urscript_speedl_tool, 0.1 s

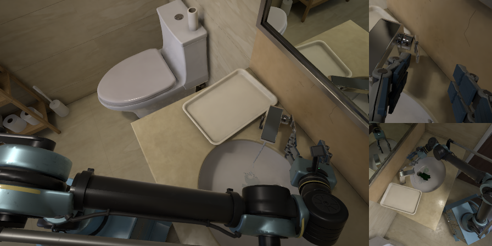R 284 630 233, 28 55 79, 94 0 -33, 64. Camera 1603, -9 88 46, 99 11 0

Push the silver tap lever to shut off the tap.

speedl(in_tool([0.000, 0.000, 0.000, 0.00, 0.00, 0.00]), a=5)
rq_move(119)
